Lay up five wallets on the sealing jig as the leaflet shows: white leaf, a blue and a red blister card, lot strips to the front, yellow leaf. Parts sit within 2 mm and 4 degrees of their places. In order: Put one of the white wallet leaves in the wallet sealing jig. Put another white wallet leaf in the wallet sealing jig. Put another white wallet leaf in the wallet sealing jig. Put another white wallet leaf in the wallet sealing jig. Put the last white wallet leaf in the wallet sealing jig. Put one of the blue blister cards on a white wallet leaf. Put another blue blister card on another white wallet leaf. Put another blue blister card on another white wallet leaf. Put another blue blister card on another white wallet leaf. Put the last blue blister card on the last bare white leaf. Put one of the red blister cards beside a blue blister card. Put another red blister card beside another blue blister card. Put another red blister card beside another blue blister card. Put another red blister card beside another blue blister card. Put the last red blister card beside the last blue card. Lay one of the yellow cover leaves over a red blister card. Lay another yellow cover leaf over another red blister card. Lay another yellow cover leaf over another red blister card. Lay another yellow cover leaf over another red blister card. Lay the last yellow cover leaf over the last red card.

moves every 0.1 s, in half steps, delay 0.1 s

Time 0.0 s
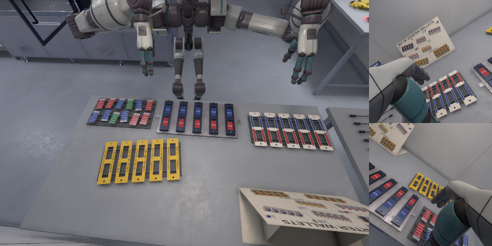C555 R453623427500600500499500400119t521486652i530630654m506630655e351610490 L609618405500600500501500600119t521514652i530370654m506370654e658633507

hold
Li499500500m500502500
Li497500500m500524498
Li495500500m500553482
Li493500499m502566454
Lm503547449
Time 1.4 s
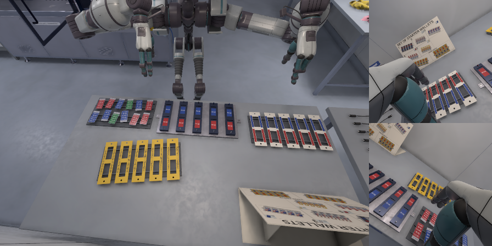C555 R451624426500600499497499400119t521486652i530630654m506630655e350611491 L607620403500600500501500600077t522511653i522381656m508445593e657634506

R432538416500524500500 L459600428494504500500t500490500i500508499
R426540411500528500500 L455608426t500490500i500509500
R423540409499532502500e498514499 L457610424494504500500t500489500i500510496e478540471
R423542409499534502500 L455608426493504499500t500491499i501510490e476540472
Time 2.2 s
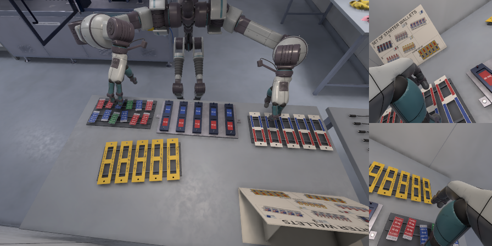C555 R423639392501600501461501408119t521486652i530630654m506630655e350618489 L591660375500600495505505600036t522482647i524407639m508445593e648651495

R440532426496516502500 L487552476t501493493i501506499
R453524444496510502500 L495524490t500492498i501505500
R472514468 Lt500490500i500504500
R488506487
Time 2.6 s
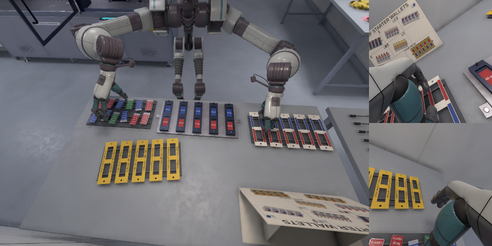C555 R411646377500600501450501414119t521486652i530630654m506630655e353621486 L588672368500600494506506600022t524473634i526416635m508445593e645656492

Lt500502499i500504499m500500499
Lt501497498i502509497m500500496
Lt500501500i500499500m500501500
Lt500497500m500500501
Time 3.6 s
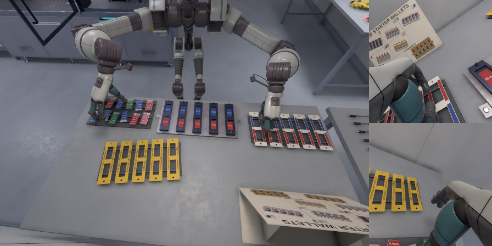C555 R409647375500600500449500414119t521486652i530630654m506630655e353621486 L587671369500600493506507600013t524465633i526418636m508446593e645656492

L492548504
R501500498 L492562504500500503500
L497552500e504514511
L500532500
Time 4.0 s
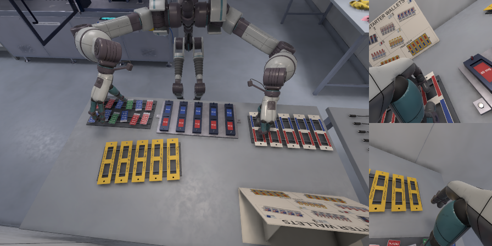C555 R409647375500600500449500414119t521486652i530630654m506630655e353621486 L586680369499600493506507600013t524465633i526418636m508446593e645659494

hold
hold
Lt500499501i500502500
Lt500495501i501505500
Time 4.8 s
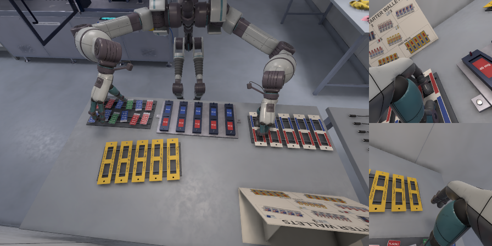C555 R409646375500600500449500414119t521486652i530630654m506630655e353621486 L586683369498600493506507600005t524461634i527424636m508446593e646660495

Lt500497500
Lt500496500
Lt500500499i501502499m500500499
Lm500500497
L500502500t500499499i501504499m500500496
Li500503499
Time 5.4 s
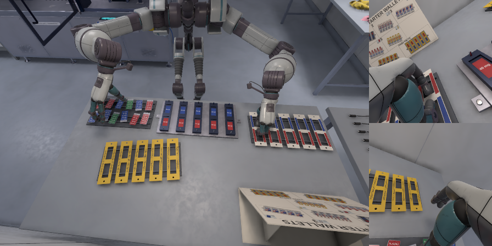C555 R409646375500600500449500414119t521486652i530630654m506630655e353621486 L586683369498600493506507600003t524460633i527427636m508446591e646660495

hold
hold
L500480500
L497458500m500500499
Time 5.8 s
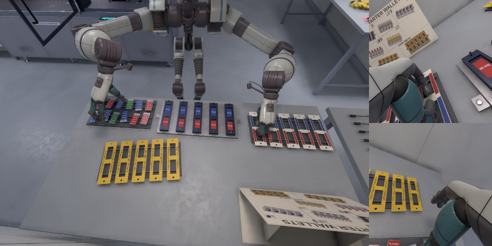C555 R409646375500600500449500414119t521486652i530630654m506630655e353621486 L586683369498600493506507600003t524460633i527427636m508446589e646660495

L473432504
L441426511501500498500
L404444518e469488456
L380472521501502498500e460496451
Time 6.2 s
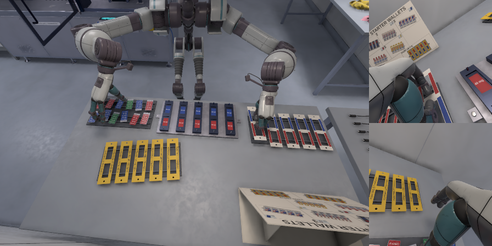C555 R409646375500600500449500414119t521486652i530630654m506630655e353621486 L579670370499600493506507600003t524460634i527428636m508446588e644657491

L366494525501502498500e451506446
L364498524501502498500e444508442
L364500524e438510440
L364500524501502498500e433508440
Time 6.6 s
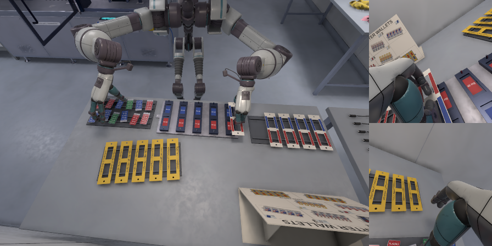C555 R409646375500600500449500414119t521486652i530630654m506630655e353621486 L553668375500600493507507600003t524460634i527428636m508446588e635658481

L365500527e428506439
L365498527501502498500
L365502527
L363500526503502500500e409502441
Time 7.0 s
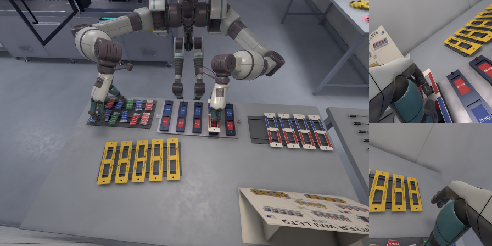C555 R409646375500600500449500414119t521486652i530630654m506630655e353621486 L526668381501600494508506600003t524460634i527428636m508446588e621659469

L366500525e404498443
L366498525501502498500e402496446
L367504527e399500452
L373506523e401498459
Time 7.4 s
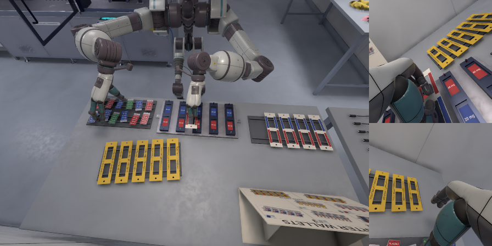C555 R409647375500600500449500414119t521486652i530630654m506630655e353621486 L499668386501600495509504600003t524460634i527428636m508446588e602660457

L401518518
L432526513
L468522507500500500500
L489510504
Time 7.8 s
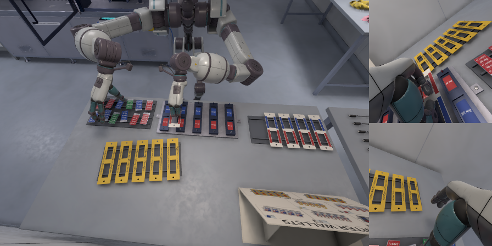C555 R409647375500600500449500414119t521486652i530630654m506630655e353621486 L481672389502600495509504600003t524460634i527428636m508446588e586661451

hold
hold
hold
L470500501
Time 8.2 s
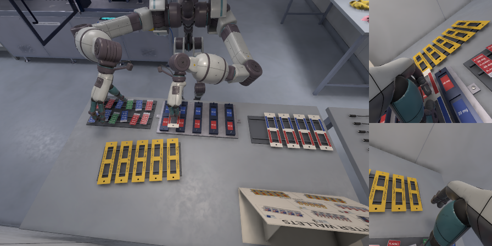C555 R409646375500600500449500414119t521486652i530630654m506630655e353621486 L480672389501600495509504600003t524460634i527428636m508446588e585661451

L444504505501502498500
L432510506
L445516503e459496489
L469516503500502500500e478500495
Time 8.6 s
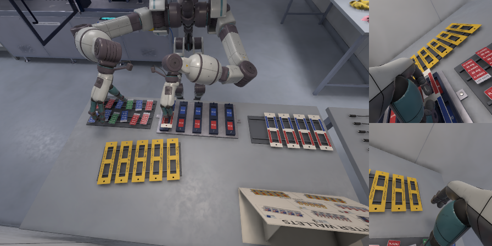C555 R409647375500600500449500414119t521486652i530630654m506630655e353621486 L470674390502600496510503599003t524460634i527428636m508446588e577662449

L489512501
L502510501
L502510501
L499512502
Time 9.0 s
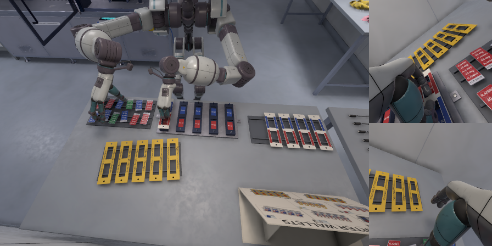C555 R409646375500600500449500414119t521486652i530630654m506630655e353621486 L468676390502600496511503599003t524460634i527428636m508446588e574662448

L499514502
L500512500
L501510498t500499499i500502499
Lt500499500i500501500
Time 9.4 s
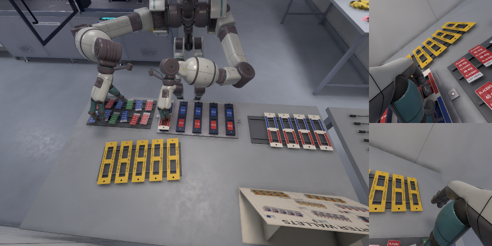C555 R409646375500600500449500414119t521486652i530630654m506630655e353621486 L468679390502600496511503599003t524460634i527428636m508446588e575664449

Lt500501500i500499500
hold
Lt500502500i500498500
hold
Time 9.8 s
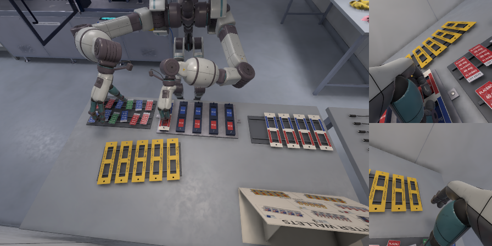C555 R409646375500600500449500414119t521486652i530630654m506630655e353621486 L468679390502600496511503599004t524461634i527427636m508446588e575664449

Lt500504500i499497500
Lt500506500i499492500m500500502
Lm500500503
Lt500502500
Lt500499500m500500503
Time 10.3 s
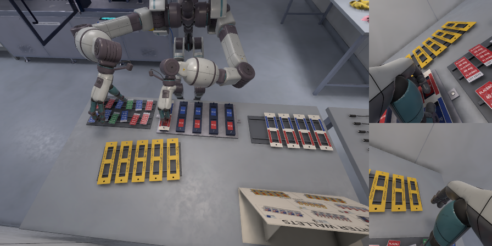C555 R409646375500600500449500414119t521486652i530630654m506630655e353621486 L468679390502600496511504599014t524467634i526419636m508446589e575664449

hold
Li500500499
Lm500500501
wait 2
L503478500
L514454499
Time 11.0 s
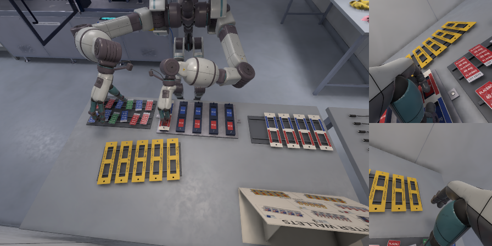C555 R409646375500600500449500414119t521486652i530630654m506630655e353621486 L468679390502600496511503599013t524466634i526418635m508446593e575664449

L549442492e537470500
L588454486e569476511
L620472479e594488525
L632488478e605500537
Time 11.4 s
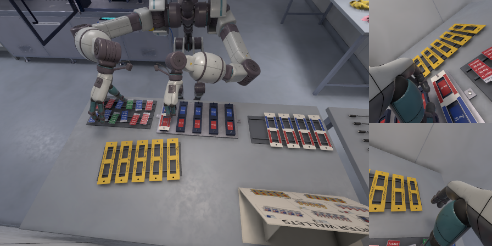C555 R409646375500600500449500414119t521486652i530630654m506630655e353621486 L479669388502600496511504599013t524466634i526418635m508446593e581659449

L634500477499500502500e607504544
L632502478e606504548
L633502479e601502551
L634498477502498501500e595500554
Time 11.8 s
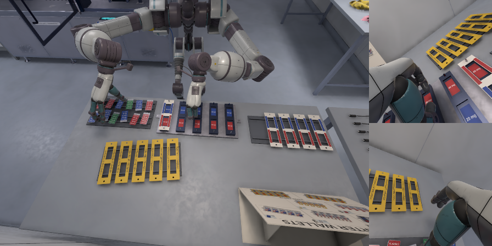C555 R409647375500600500449500414119t521486652i530630654m506630655e353621486 L506669384501600495511505599013t524466634i526418635m508446593e603660458

L634498477499498502500e590498558
L633502479e586496560
L633502479e582494561
L634500477e576494562
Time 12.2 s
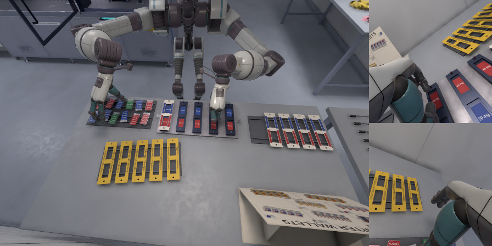C555 R409646375500600500449500414119t521486652i530630654m506630655e353621486 L533668380501600494510505599013t524466634i526418635m508446593e621659469

L634500477500500503500e570492562
L634500477e566490561
L634500477499500502500e560488559
L633500479e553488555
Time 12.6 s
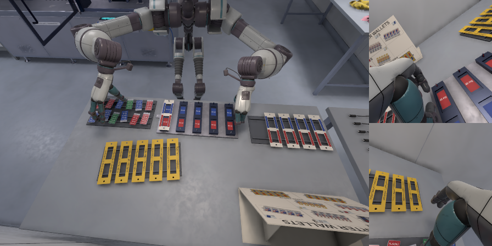C555 R409646375500600500449500414119t521486652i530630654m506630655e353621486 L559668375499600494510506599013t524466634i526418635m508446593e635658481

L633500479499498502500e547488553
L633498479499498502500e541486548
L632502478e535488543
L625506480e530490539
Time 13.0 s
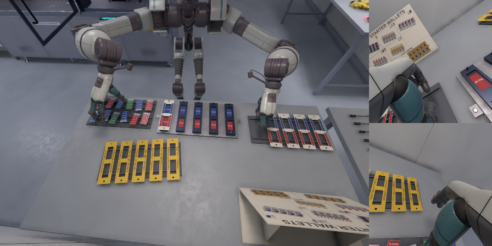C555 R409646375500600500449500414119t521486652i530630654m506630655e353621486 L586668371499600494510506599013t524466634i526418635m508446593e645655492

L601514483
L573518488
L536514494
L514506499
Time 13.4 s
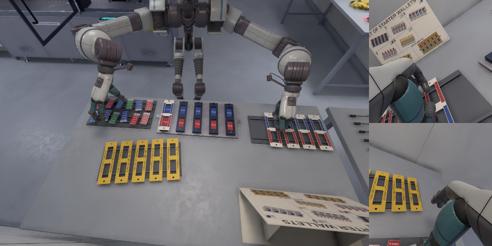C555 R409646375500600500449500414119t521486652i530630654m506630655e353621486 L605671368498600494510506599013t524466634i526418635m508446593e649654497

hold
hold
hold
L498526499
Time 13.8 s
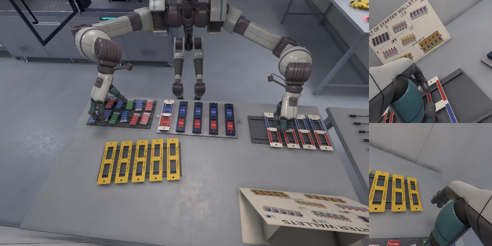C555 R409646375500600500449500414119t521486652i530630654m506630655e353621486 L605671368499600494510507599013t524466634i526418635m508446593e650654498

L498550499499500502500
L497564500
L500552500
L500532500
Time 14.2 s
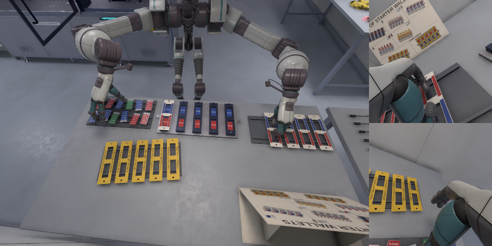C555 R409646375500600500449500414119t521486652i530630654m506630655e353621486 L605680367498600493510507599013t524466634i526418635m508446593e650657500

hold
hold
Lt500499499i500501500
Lt500495499i500505500
Lt500495500
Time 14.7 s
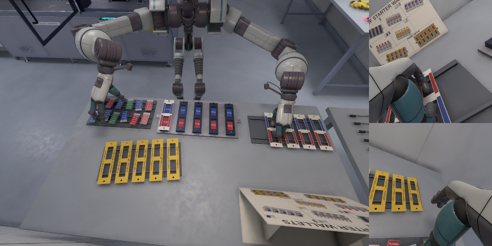C555 R409646375500600500449500414119t521486652i530630654m506630655e353621486 L605683367498600493510507599013t524466633i526418635m508446593e650658501

Li501505500
Li501505500
Lt500499500
Lt500498500
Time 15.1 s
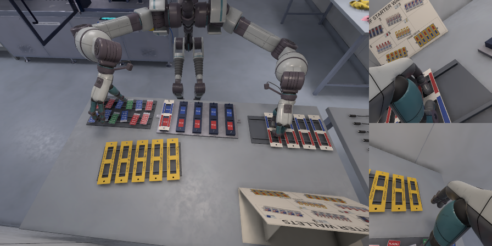C555 R409646375500600500449500414119t521486652i530630654m506630655e353621486 L605683367498600493510507599005t524461633i527424635m508446593e650658501

Lt500497500
Lt500500499
Lt500500499i500502499m500500498
Lt500499499i500503499m500500497
Lm500500496
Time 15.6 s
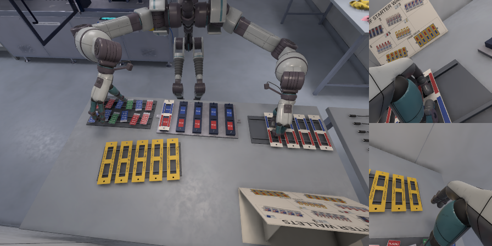C555 R409646375500600500449500414119t521486652i530630654m506630655e353621486 L605683367498600493510507599003t524460633i527427635m508446592e650658501

Lm500500497
Lm500500498
hold
Lm500500499
L500490500
L500470500
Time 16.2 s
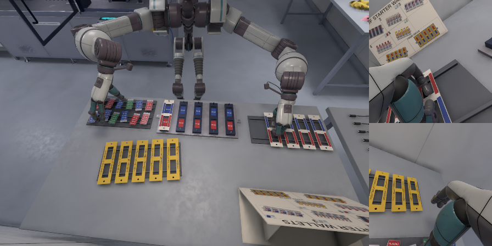C555 R409646375500600500449500414119t521486652i530630654m506630655e353621486 L605683367498600493510507599003t524460633i527427635m509446588e650658501

L486444501e498478487
L461426506e492474478
L426430513501500498500e485480469
L393460522e477496465
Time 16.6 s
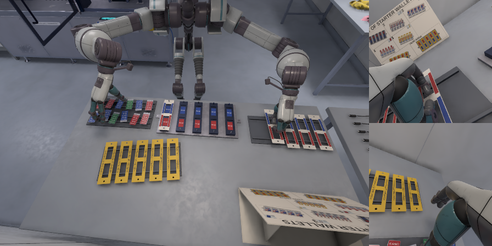C555 R409646375500600500449500414119t521486652i530630654m506630655e353621486 L602673368498600493509507599003t524460633i527427635m509446587e650655498

L373486523e470506459
L367496524501500498500e465514457
L369500525e459512452
L366500525e455512448
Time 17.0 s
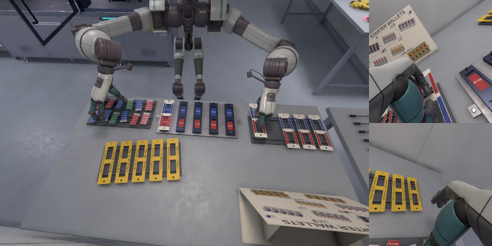C555 R409647375500600500449500414119t521486652i530630654m506630655e353621486 L579668372499600493509507599003t524460633i527427635m509446587e644655491

L365500527501500498500e448510443
L365500527e441512440
L366500525e435510440
L366500525503500500500e430508438
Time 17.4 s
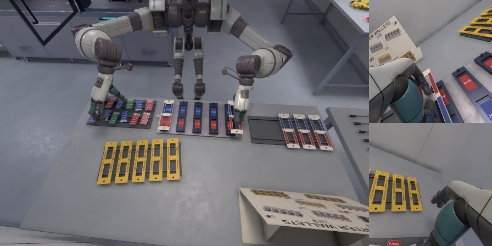C555 R409646375500600500449500414119t521486652i530630654m506630655e353621486 L552668378500600494509506599003t524460633i527427635m509446587e634658480

L366500525
L366500525501502498500
L369502525501502498500
L372502525501500498500e412500444
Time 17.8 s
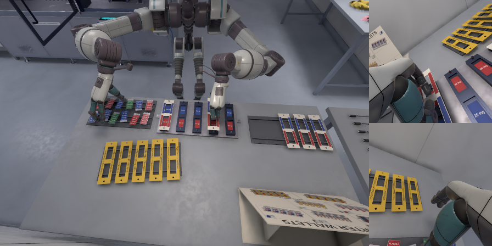C555 R409646375500600500449500414119t521486652i530630654m506630655e353621486 L525668383500600495509505599003t524460633i527427635m509446587e619660468

L387510522501500498500e421500454
L415522517e441508471
L450526510e465514486
L481516504
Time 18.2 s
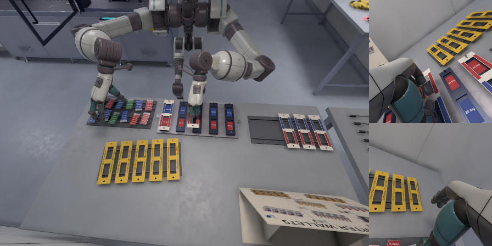C555 R409646375500600500449500414119t521486652i530630654m506630655e353621486 L503670387502600496509504599003t524460633i527427635m509446587e604661458

L497504500
hold
hold
L472502502
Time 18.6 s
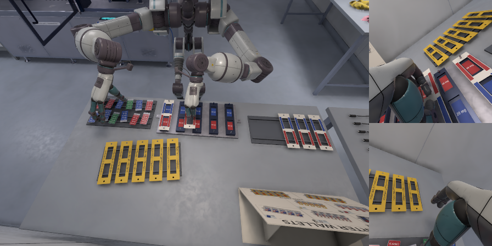C555 R409646375500600500449500414119t521486652i530630654m506630655e353621486 L500672388501600496509504599003t524460633i527427635m509446587e602662458

L446504502498502499500
L436512504
L451516503
L472516502
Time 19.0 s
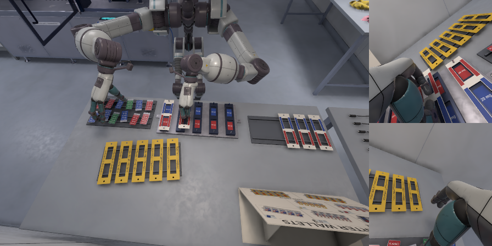C555 R409646375500600500449500414119t521486652i530630654m506630655e353621486 L492673388502600495510505599003t524460633i527427635m509446587e595663455

L489512501500502500500
L500512500
L502512501
L500512500e504498501
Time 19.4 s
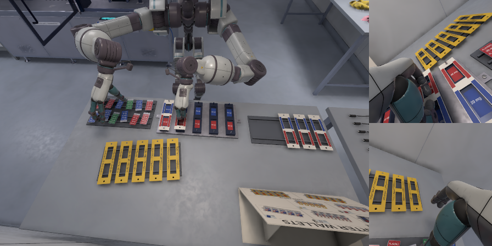C555 R409646375500600500449500414119t521486652i530630654m506630655e353621486 L489676388502600495511505599003t524460633i527427635m509446587e592664454

L500512500
L500510500
L500510500i500501500
L500506500t500499500
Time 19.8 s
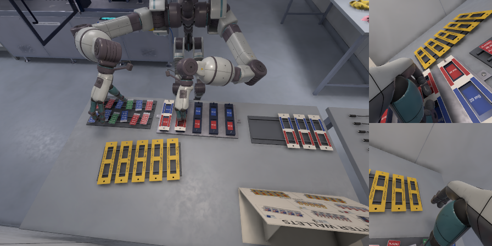C555 R409646375500600500449500414119t521486652i530630654m506630655e353621486 L489678389502600495511505599003t524460633i527427635m509446587e593665455

Lt500501500i500499500
hold
Lt500502500i500498500
Lt500502500
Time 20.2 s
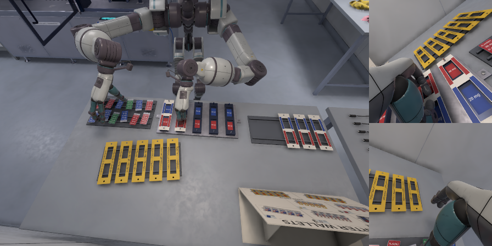C555 R409646375500600500449500414119t521486652i530630654m506630655e353621486 L489679389502600495511505599004t524460633i527427635m509446587e593665455

Lt500504500i499497500
Lt500506500i499493500m500500502
Lm500500503
Lt500502500m500500504
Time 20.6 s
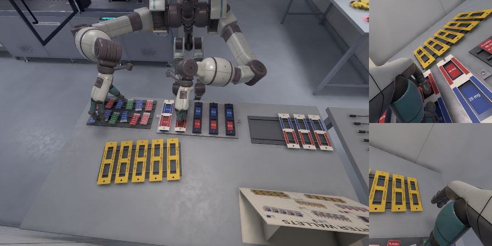C555 R409646375500600500449500414119t521486652i530630654m506630655e353621486 L489679389502600495511505599012t524466633i526421635m509446588e593665455

Lt500499500m500500503
Lm500500502
hold
Lm500500501
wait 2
L503476500
L513454498
